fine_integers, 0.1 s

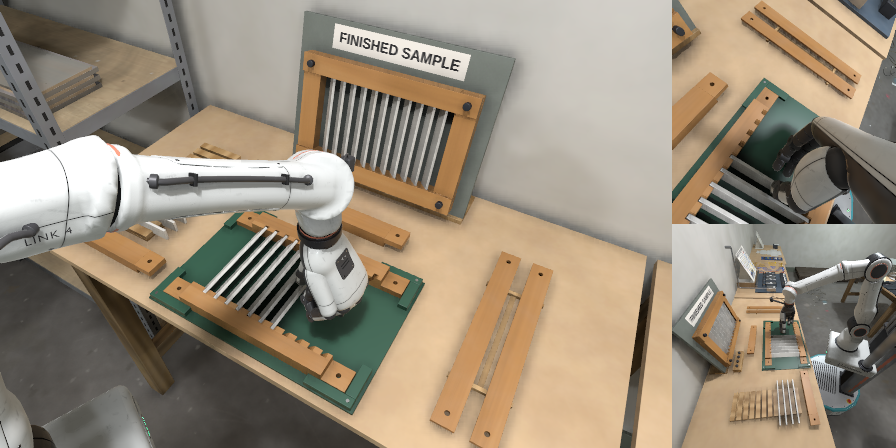R 533 125 56, -20 55 -81, 33 -74 -58, 15, tips 21 48 177, 34 84 178, 9 85 178, -14 57 94, -30 56 84. Base. Camera 283 -320 736, 40 58 -71, 82 -57 0
53269,12515,5641,-24699,-5056,1256,1490,2149,4838,17681,3405,8408,17802,927,8508,17823,-1386,5718,9395,-3018,5560,8415,0,0,0

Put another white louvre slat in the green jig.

52984,13617,6372,-24767,-5559,1304,692,2201,5510,17481,3354,8165,17800,877,8126,17676,-1386,5718,9195,-2999,5562,8317,1,8,0
